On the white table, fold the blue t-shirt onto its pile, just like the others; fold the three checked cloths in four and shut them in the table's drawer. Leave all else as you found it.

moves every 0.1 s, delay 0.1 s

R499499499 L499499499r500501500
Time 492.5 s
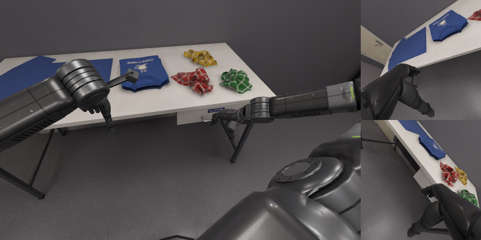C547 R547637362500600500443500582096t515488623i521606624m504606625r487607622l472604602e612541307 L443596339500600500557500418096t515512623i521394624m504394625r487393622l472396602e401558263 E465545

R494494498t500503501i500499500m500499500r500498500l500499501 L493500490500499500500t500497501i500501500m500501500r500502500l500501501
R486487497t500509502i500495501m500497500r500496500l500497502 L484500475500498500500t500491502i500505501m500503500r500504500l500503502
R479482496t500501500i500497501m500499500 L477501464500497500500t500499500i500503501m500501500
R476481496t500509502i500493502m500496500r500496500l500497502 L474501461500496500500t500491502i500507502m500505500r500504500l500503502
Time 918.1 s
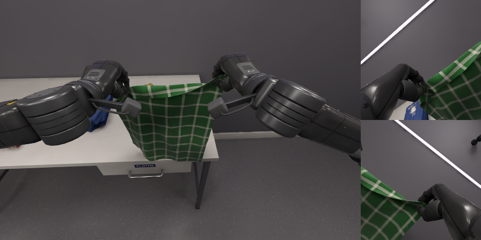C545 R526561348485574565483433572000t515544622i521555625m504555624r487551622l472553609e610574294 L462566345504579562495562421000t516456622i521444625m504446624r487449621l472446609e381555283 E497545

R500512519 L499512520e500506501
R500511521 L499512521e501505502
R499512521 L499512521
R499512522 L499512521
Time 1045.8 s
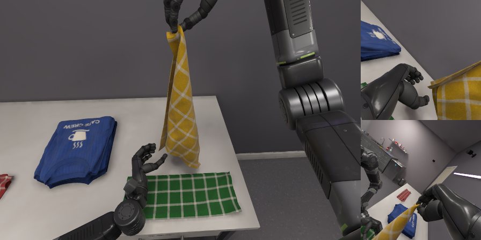C545 R500527344451586489416450480000t515546621i521556624m504555623r487553622l473555609e568557317 L480627335566514574575500433045t515483624i521423626m504424626r488423622l472421609e401622245 E497545

hold
hold
hold
hold
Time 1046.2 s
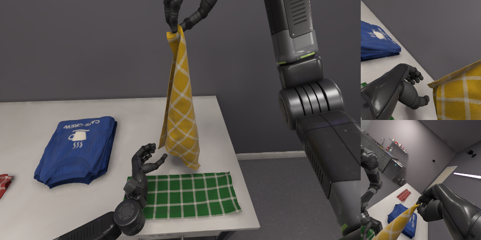C545 R500527344451586489416450480000t515546621i521556624m504555623r487553622l473555609e568557317 L480627335566514574575500433045t515483624i521423626m504424626r488423622l472421609e401622245 E497545

hold
hold
hold
hold
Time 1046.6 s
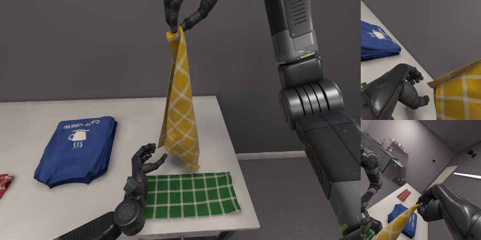C545 R500527344451586489416450480000t515546621i521556624m504555623r487553622l473555609e568557317 L480627335566514574575500433045t515483624i521423626m504424626r488423622l472421609e401622245 E497545

hold
hold
hold
L499498502
L497496505
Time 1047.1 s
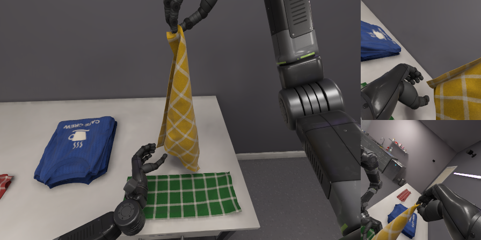C545 R500527344451586489416450481000t515546621i521556624m504555623r487553622l473555609e568557317 L480627335566514574575500433045t515483624i521423626m504424626r488423622l472421609e401622245 E497545

L496494506
L497494505
L498493503
L499492501
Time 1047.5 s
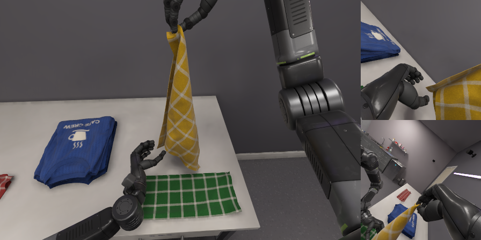C545 R500527344451586489416450481000t515546621i521556624m504555623r487553622l473555609e568557317 L479625338566514574575500433045t515483624i521423626m504424626r488423622l472421609e400621247 E497545

L500491500
L500491500
L500490500
L500491500
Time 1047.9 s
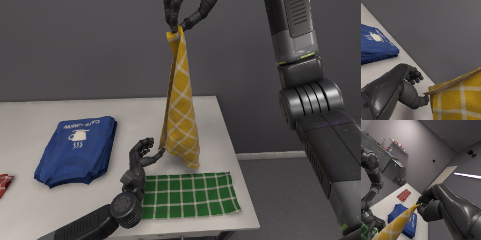C545 R500527344451586489416450480000t515546621i521556624m504555623r487553622l473555609e568557317 L479622338566514574575500433045t515483624i521423626m504424626r488423622l472421609e399620248 E497545

hold
L501497499
hold
hold
hold
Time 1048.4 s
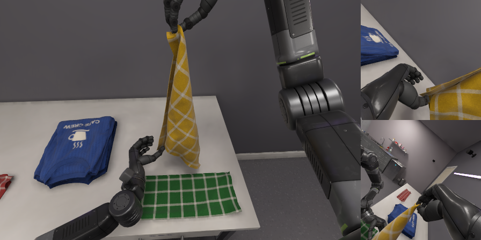C545 R500527344451586489416450480000t515546621i521556624m504555623r487553622l473555609e568557317 L479620338566514574575500433045t515483624i521423626m504424626r488423622l472421609e399620248 E497545

L500499499
hold
hold
hold
